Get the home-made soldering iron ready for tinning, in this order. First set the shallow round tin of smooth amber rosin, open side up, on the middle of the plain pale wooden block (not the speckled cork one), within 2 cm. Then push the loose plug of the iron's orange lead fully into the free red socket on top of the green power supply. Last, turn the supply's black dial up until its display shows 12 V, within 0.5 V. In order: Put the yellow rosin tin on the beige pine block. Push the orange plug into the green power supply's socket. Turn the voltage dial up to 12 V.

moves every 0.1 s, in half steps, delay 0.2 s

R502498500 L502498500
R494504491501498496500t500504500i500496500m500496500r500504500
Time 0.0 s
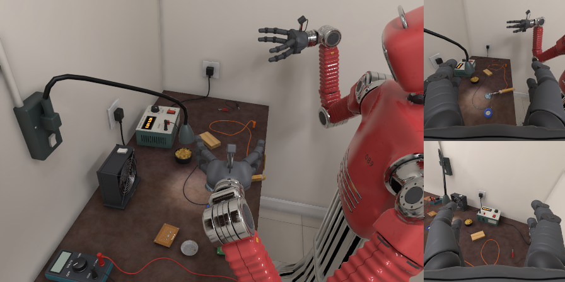C537 R559600531402514487485486598126t518426647i518574647m482574647r482426647e640668525 L519613393506510599600499494126t518574647i518426647m482426647r482574647e562672316

R479516473500494488500t500507500i500493500m500493500r500507500
R465528454502490480500t500510500i500490500m500490500r500510500
R455538440503488474500t500510500i500490500m500490500r500510500
R453544431502486472500t500508500i500490500m500490500r500510500
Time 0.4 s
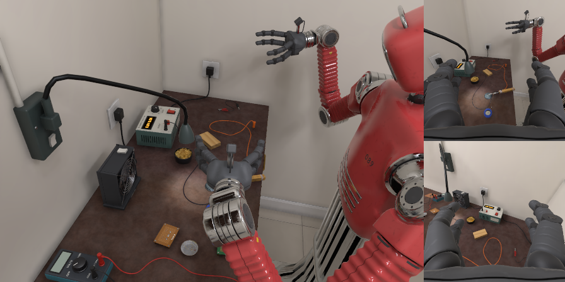C537 R555604525404523483479487597116t518434647i518566647m482566647r482434647e641666527 L519614393506510599600499494126t518574647i518426647m482426647r482574647e562672316

R450548426502486472500t500506500i500490500m500490500r500510500
R452548425501486474500t500505500i500489500m500489500r500511500 L501498494
R455548423503488474500t500506500i500489500m500489500r500511500 L503496484
R457548422503488474500t500507500i500489500m500489500r500511500e469452532 L503496474
